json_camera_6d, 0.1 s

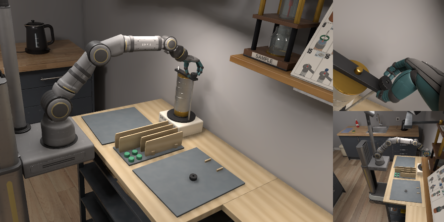R 130 -177 1505, 15 83 54, 93 -30 21, 36, tips 12 14 104, 21 62 105, 4 62 105. Base. Camera 1663, 8 -89 -44
{"arm": {"position": [0.130, -0.177, 1.505], "rotation": [-0.332, -0.468, 0.819, 0.931, -0.301, 0.205], "gripper": 0.036, "thumb": [0.012, 0.014, 0.104], "index": [0.021, 0.062, 0.105], "middle": [0.004, 0.062, 0.105]}, "base": [0.000, 0.000, 0.000]}

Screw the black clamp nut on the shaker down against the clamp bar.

{"arm": {"position": [0.131, -0.179, 1.504], "rotation": [-0.791, -0.217, 0.572, 0.588, -0.523, 0.616], "gripper": 0.037, "thumb": [0.012, 0.014, 0.104], "index": [0.021, 0.064, 0.105], "middle": [0.004, 0.063, 0.105]}, "base": [0.000, 0.000, 0.000]}
